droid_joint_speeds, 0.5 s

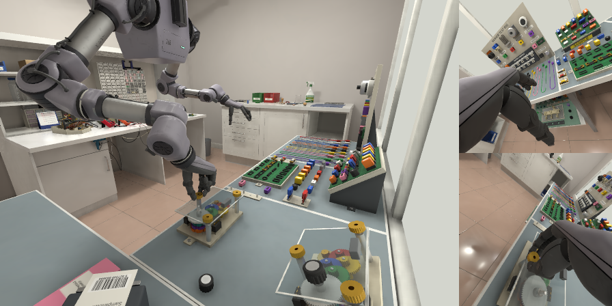R joints -24 42 109 72 -63 -68, 285 -357 84, -1 -1 -100, 36 93 -1, 18, tips 15 31 124, 22 64 125, 5 64 125, -11 40 61, -27 37 56. L joints -46 21 133 -4 -36 23, 289 320 189, 24 0 -97, -97 0 -24, 96, tips 15 12 123, 26 -105 124, 5 -106 125, -16 -106 122, -40 -102 103. Torso joints 575. Base. Camera 503 -867 391, -22 92 -31, 97 22 -1

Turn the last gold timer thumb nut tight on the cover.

[-0.34, -0.60, 0.22, -1.85, 0.60, 2.39, 0.97, 0.000, 0.000, 0.000, 0.000, 0.000, 0.000, 0.000, 0.000, 0.000, 0.000, 0.002, -0.006, 0.000, 0.002, -0.005, 0.00, 0.00, 0.00, 0.00, 0.00, 0.00, 0.00, 0.000, 0.000, 0.000, 0.000, 0.000, 0.000, 0.000, 0.000, 0.000, 0.000, 0.000, 0.000, 0.000, 0.000, 0.000, 0.000, 0.000, 0.000, 0.000]
